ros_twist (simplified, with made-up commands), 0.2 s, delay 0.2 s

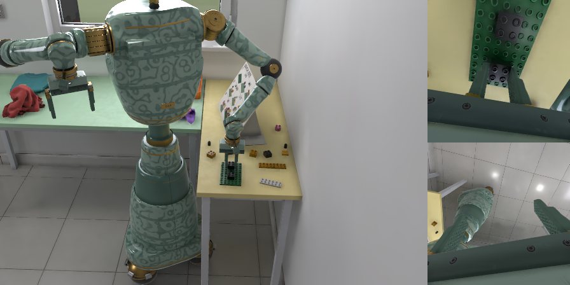R 361 -391 527, 1 0 -100, 0 -100 0, 110. L 244 257 38, 0 0 -100, -48 -88 0, 30. Base. Camera 1621 -495 1233, -74 36 -57, 42 91 2

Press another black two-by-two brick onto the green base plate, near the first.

right_twist: {linear: {x: 0.000, y: 0.000, z: 0.000}, angular: {x: 0.00, y: 0.00, z: 0.00}}
right_gripper: {position: 0.110}
left_twist: {linear: {x: 0.000, y: 0.007, z: -0.003}, angular: {x: 0.00, y: 0.00, z: 0.00}}
left_gripper: {position: 0.000}
cmd_vel: {linear: {x: 0.000, y: 0.000}, angular: {z: 0.00}}
